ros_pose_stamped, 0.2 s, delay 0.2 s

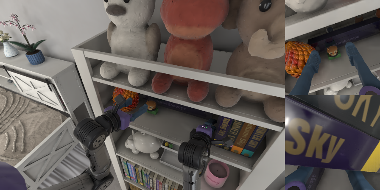R 635 -181 35, 95 -17 -27, -30 -14 -94, 14. L 514 89 149, 96 -14 -26, -15 -99 0, 55. Camera 138 -162 568, 67 39 -64, 46 -89 -7
right_pose: {position: {x: 0.6355, y: -0.1810, z: 0.0354}, orientation: {x: -0.567, y: 0.561, z: -0.498, w: 0.340}}
right_gripper: {position: 0.0138}
left_pose: {position: {x: 0.5145, y: 0.0893, z: 0.1490}, orientation: {x: 0.791, y: -0.058, z: 0.607, w: 0.045}}
left_gripper: {position: 0.0551}

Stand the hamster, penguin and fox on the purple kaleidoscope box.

right_pose: {position: {x: 0.6354, y: -0.2054, z: 0.0356}, orientation: {x: -0.566, y: 0.562, z: -0.500, w: 0.338}}
right_gripper: {position: 0.0139}
left_pose: {position: {x: 0.5144, y: 0.0885, z: 0.1491}, orientation: {x: 0.791, y: -0.058, z: 0.607, w: 0.045}}
